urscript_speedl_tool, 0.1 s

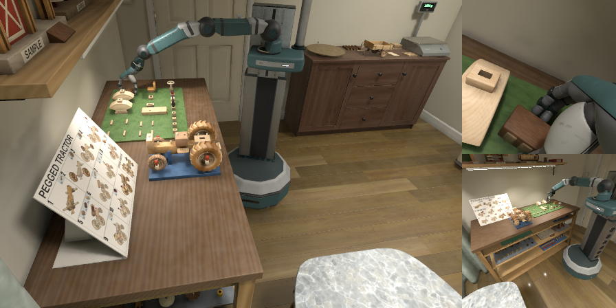R -544 684 1487, 5 98 -18, -99 7 11, 54, tips 15 12 124, 24 81 126, 6 81 125. Base. Camera 1560, 3 59 80, 100 -4 0

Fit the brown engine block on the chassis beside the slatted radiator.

speedl(in_tool([0.000, 0.000, 0.000, 0.00, 0.00, 0.00]), a=5)
rq_move(130)
set_thumb([0.000, 0.061, 0.000])
set_index([0.000, -0.056, 0.008])
set_middle([0.000, -0.051, 0.000])
set_base([0.000, 0.000, 0.00])
